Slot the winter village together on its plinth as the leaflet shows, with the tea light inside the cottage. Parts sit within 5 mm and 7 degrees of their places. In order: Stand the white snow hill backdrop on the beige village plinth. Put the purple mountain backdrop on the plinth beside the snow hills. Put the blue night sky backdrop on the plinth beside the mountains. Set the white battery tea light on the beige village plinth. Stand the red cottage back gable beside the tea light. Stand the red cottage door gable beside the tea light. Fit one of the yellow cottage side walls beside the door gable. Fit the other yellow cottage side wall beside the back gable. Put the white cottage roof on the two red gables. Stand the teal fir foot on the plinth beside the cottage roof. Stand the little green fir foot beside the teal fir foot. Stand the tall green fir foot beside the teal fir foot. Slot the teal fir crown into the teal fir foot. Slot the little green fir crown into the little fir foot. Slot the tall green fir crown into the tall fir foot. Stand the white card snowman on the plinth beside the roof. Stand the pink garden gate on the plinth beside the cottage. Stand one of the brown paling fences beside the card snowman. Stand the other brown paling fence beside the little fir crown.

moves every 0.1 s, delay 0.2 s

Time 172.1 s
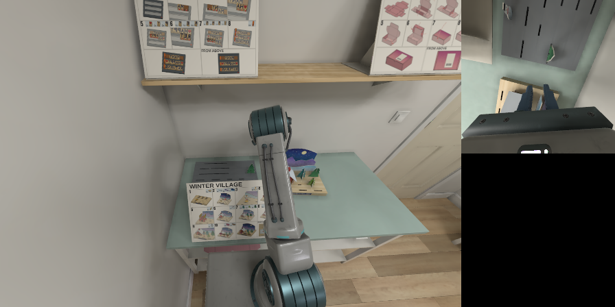C543 R549666410500600500477500597021e522562340 E497543

R479520506500511500500
R492519503500504500500
R499513501
hold
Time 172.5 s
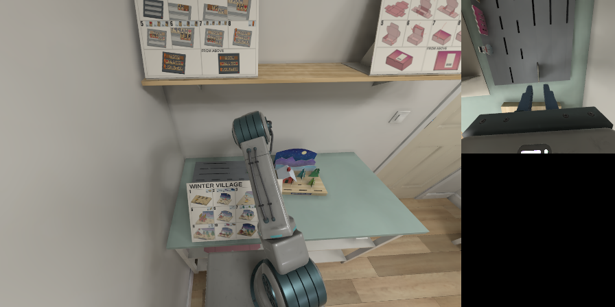C543 R537673414500600500498500600021e516568342 E497543

hold
hold
hold
R499506499500499500500
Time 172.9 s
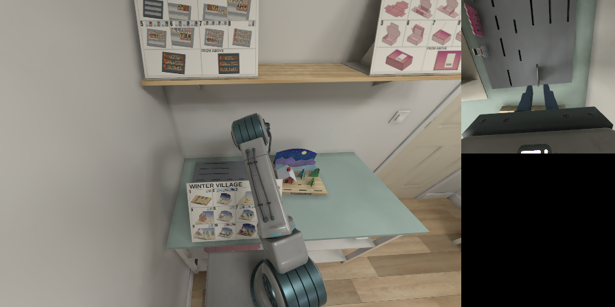C543 R537676414500600500498500600021e516568343 E497543

R498513499
R499516499500499500500
R500513500
R501508500
hold
